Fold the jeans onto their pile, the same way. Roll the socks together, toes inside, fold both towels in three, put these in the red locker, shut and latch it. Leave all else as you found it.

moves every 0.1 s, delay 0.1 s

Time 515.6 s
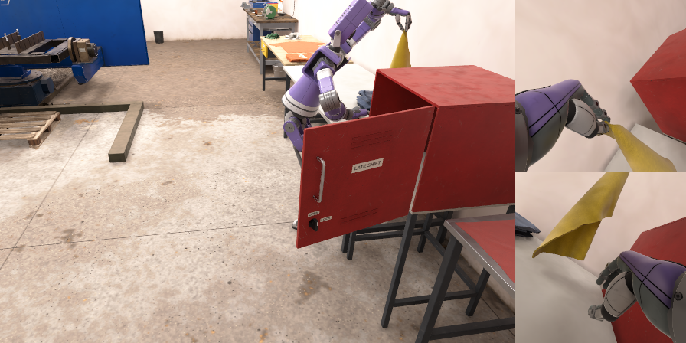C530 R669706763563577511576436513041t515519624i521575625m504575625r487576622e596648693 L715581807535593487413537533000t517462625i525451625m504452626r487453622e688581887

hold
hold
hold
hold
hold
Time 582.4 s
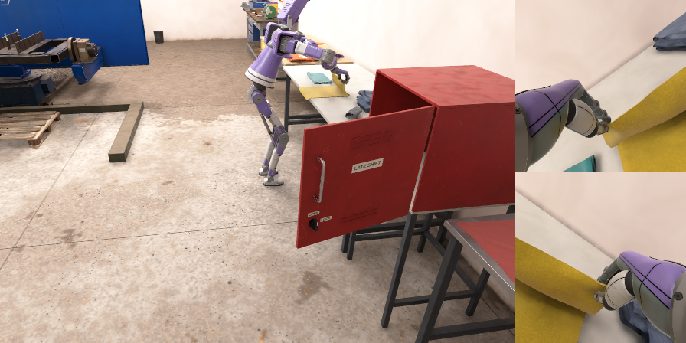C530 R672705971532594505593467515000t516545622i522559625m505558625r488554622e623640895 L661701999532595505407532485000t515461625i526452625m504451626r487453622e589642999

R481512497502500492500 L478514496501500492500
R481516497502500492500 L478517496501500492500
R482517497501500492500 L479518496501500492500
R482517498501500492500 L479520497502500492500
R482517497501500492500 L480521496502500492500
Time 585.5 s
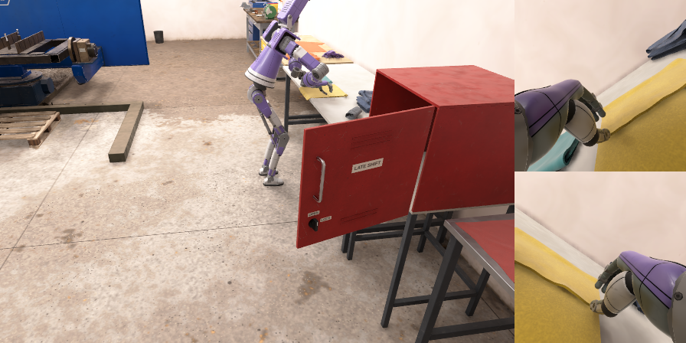C530 R642722966558581509580441513023t515528624i521566625m504566625r487567622e612664894 L630722999558581509420559488024t515473624i521434625m504434625r487433621e578665999

R490487498499500505500r500502500 L493487499499500505500t500503500i500497500m500497500r500497500
R493483499499500506500t500496500i500503500m500504500r500503500 L495483499499500506500t500503500i500497500m500497500r500497500
R493484499499500506500t500498500m500502500 L495484499499500506500t500503500m500497500e502488506
R492483498499500506500t500496500i500504500m500504500r500504500 L495484500499500506500t500504500i500496500m500496500r500496500e503487506
R492485498499500506500r500503500 L495485500499500506500
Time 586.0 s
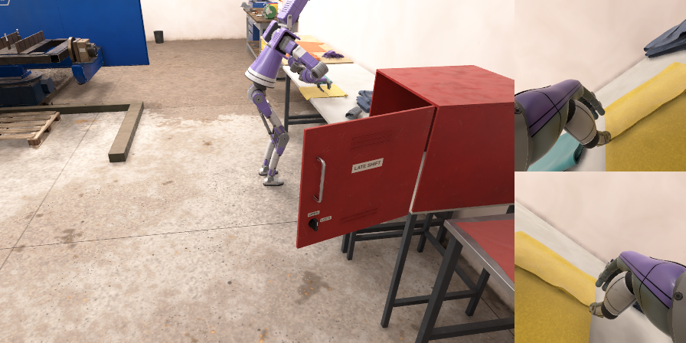C530 R637714965549587507586450514033t515523624i521571625m504571625r487571622e611659890 L627714999549587507414550487034t515477624i521429625m504429625r487428622e578660999

R496490500 L497490500500500504500
R499497500500500501500
R500500500
hold
B499500500
B491500500
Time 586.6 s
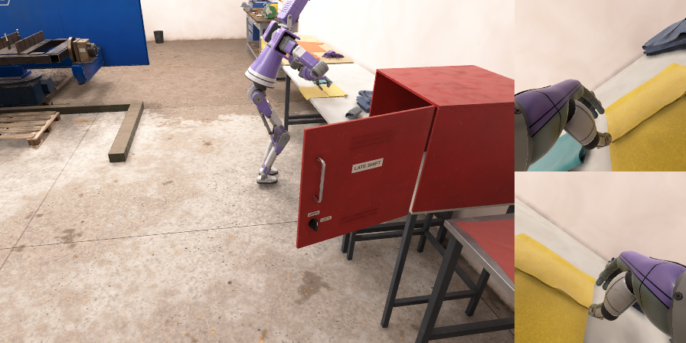C530 R636712965546588507587453514037t515521624i521573625m504573625r487573622e611658889 L626712999546588507413547487037t515479624i521427625m504427625r487426622e578659999

B477501500
B461501499
B450502499
B445502499
B445502500
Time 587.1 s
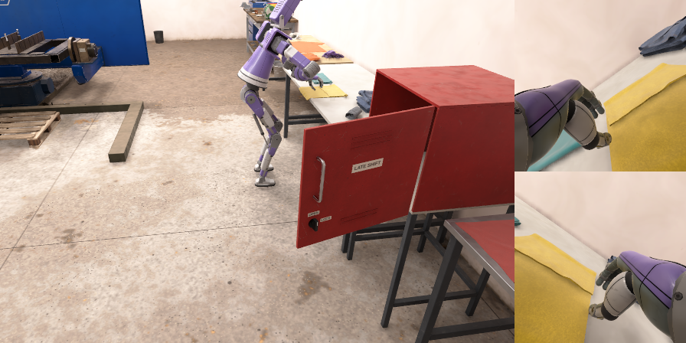C530 R615712962546588507587453514037t515521624i521573625m504573625r487573622e591658886 L605712999546588507413547487037t515479624i521427625m504427625r487426622e558659999

B450501500
B463501500
B478501499
hold
hold
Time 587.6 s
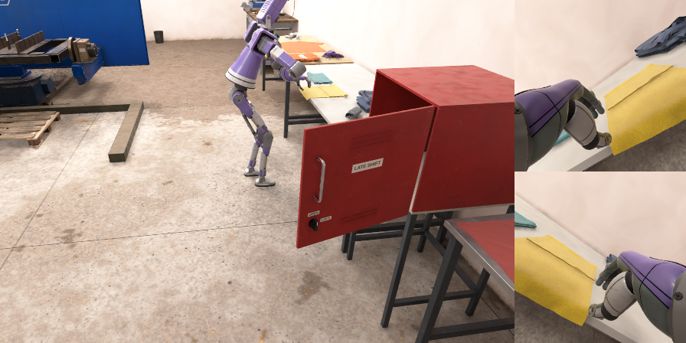C530 R597712960547588507587453514037t515521624i521573625m504573625r487573622e573658884 L588711999547588507413547487037t515479624i521427625m504427625r487426622e541659999

hold
hold
hold
hold
hold
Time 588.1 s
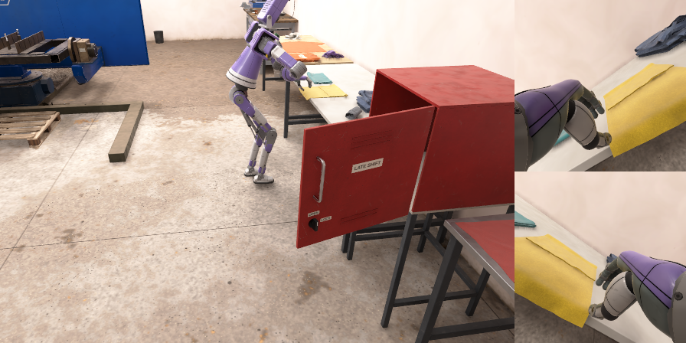C530 R599712960546588507587453514037t515521624i521573625m504573625r487573622e574658884 L589712999546588507413547487037t515479624i521427625m504427625r487426622e542659999

R501508500502499497500t500499500i500501500m500501500r500501500 L501508501499501496500t500502500i500499500m500498500r500499500
R501516501504498494500t500498500i500502500m500502500r500502500 L500516502498502493500t500503500i500497500m500497500r500497500
R500520501505497493500t500496500i500503500m500503500r500503500 L500520502497502492500t500503500m500497500
R501519501506497492500t500498500 L501519502497503491500t500503500i500498500m500498500r501498500
R501519501506497492500t500496500i500504500m500503500r500504500e496511504 L500520502497503491500t500503500i500497500m500497500r501497500e496509497
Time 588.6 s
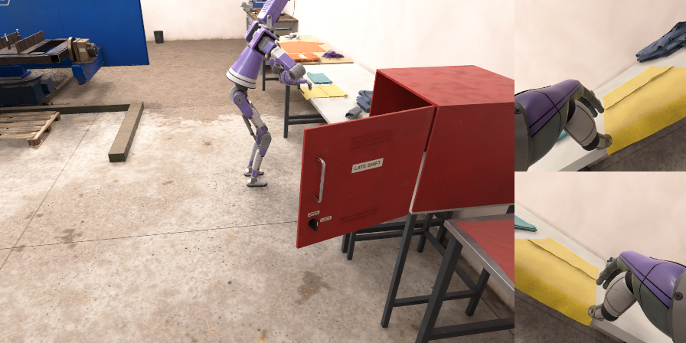C530 R599719961554583514582444513043t515518624i521576625m504576625r487576622e571663884 L590719999556583503418556488044t514482624i521424625m504424625r487423622e538663999

R501520501505497493500t500498500i500502500r500502500e497511506 L500520502497503491500
R501520501505497493500t500496500i500503500m500504500r500503500e496512506 L501519502497502491500t501503500i500497500m500497500r500497500
R501519501505497493500t500498500m500502500e496512507 L501519503498502492500
R502517501503498494500t500497500i500503500m500502500r500503500 L502517502499502493500t500503500i500498500m500498500r500498500
R503514501502500495500m500502500 L503515501500501495500t500503500i500498500m500498500r500498500
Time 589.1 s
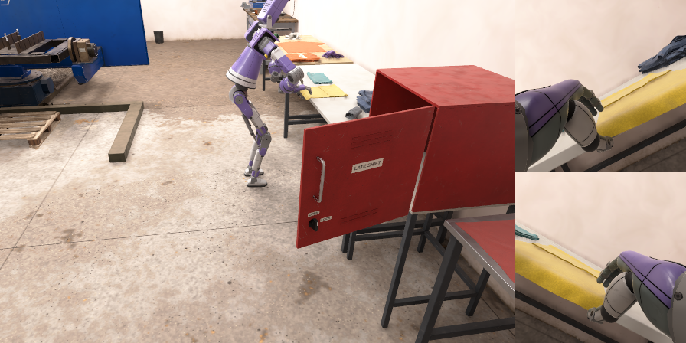C530 R600729962564573524573433512051t515514624i521580625m504580625r487580622e569669887 L591729999568573497427568489051t515486624i521420625m504420625r488420622e537668999

R504514500501500495500t500498500i500502500r500502500 L504514501500500495500
R504512501501500495500t501502500i500499500m500499500r500499500 L504512500501499495500t500499500i499500500m499500500r500501500
R504507501501500495500t501507500i500496500m500498500r500498500 L503507500501499496500t500493500i500504500m500502500
R503502501500500496500t500503500i500498500 L503502500501500496500t500497500i500502500r500502500
R503500500500500496500t500503500i500498500m500499500r500497500 L503500501501500496500t500498500i500501500r500504500
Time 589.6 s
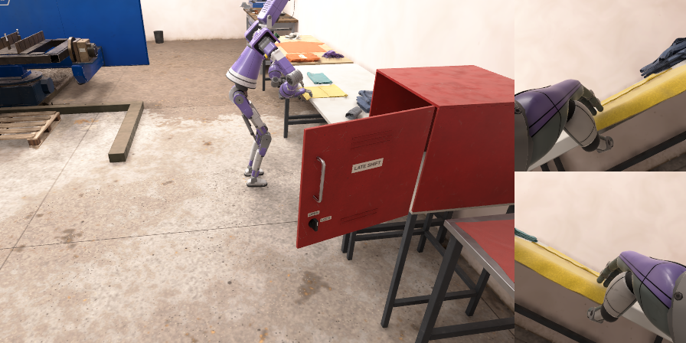C530 R603733962570567525567426511047t515517625i521578625m504579625r487580622e568673891 L593733999575567498434574490048t515484624i521422625m504420625r488420622e537673999

R503500500501500496500t500508499i500495500m500496500r500495500 L503500501500500496500t500492500i500505500m500503500r500506500
R503499500501500496500t500502500i500496500m500495500 L503500500500500496500t500497500i500505500m500505500r500504500
R503499500500500496500t500503500m500498500r500494500 L503500500501500496500t500497500i500505500m500505500r500505500
R502500501501500496500t500509498i500494499m500497499r500494500 L503499500501500496500t500499500i500504500m500505500
R502500501501500497500t500503500i500495500m500495500r500496500 L502499501501500496500t500498500i500502500m500501500r500505500
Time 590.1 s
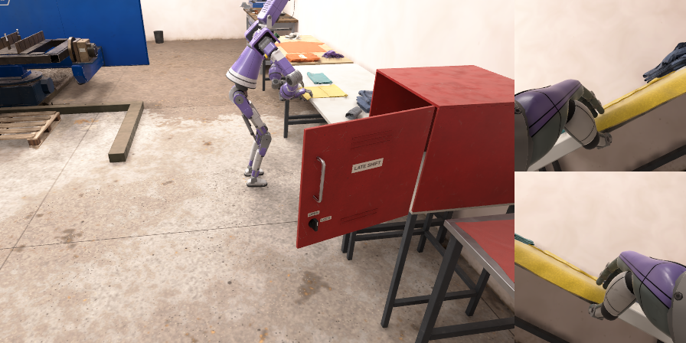C530 R604733963575561526561421510035t515524624i521573625m504575625r487572622e567675892 L595733999579561498439579490037t515479624i521428625m504426625r488427622e538675999

R502498500500500499500t500501500i500496500r500497500 L502498501500500499500t501491498i500505499m500502499
R501496500499500502500t500500501i500496500m500496500r500496500 L501497500499500503500t500497500i500504500m500504500r500504500
R501496500499500504500t500502500i500496500m500495500r500496500 L501496500499500505500t500498500i500504500r500504500
R501496500499500505500t500503500i500496500m500495500r500495500 L501496500499500505500t499500501i500503500m500504500r500505500
R501496500499500507500t500504500i500496500m500495500 L501495500499500507500t500498500i500504500m500505500
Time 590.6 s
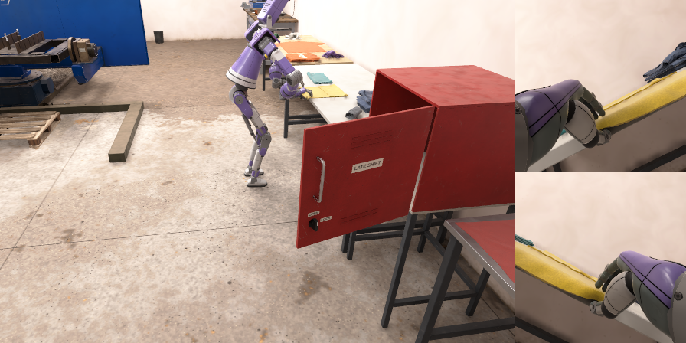C530 R605731963573564526564424511024t515527624i521566625m504567625r487566622e568673891 L595731999577564498436576490027t515474624i521433625m504431625r488434622e538673999

R501496500499500510500i500495500m500495500r500496500 L501496501499500509500t500497500i500504500r500505500
R501496500499500510500t500503500m500496500 L501496501499500510500t500497500i500504500m500504500
R501495500498500510500t500503500i500496500m500496500r500496500 L501496500498500510500t500497500i500504500m500505500r500504500
R501496501498500509500t500504500m500497500 L501496500498500508500t500497500i500504500
R501497500499500507500i500497500m500496500r500497500 L501496500499500507500t500497500i500504500m500505500r500503500
